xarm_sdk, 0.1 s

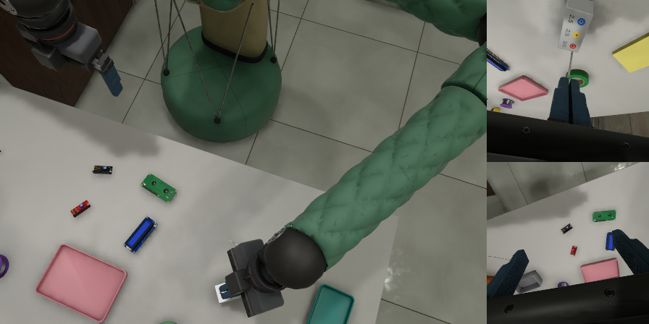R 632 111 305, 0 0 -100, 0 100 0, 110. L 832 473 124, 36 -37 -86, 71 70 0, 1. Camera 867 516 903, -33 -15 -93, -43 90 1
right.set_servo_cartesian([632.0, 111.0, 305.4, -179.9, -0.1, 180.0])
right.set_gripper_position(850)
left.set_servo_cartesian([831.7, 473.2, 123.9, 179.9, 30.9, 134.4])
left.set_gripper_position(11)

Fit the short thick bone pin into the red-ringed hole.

right.set_servo_cartesian([632.2, 111.1, 305.0, -179.9, -0.1, 180.0])
left.set_servo_cartesian([829.5, 476.6, 119.4, 180.0, 34.1, 134.4])
left.set_gripper_position(3)
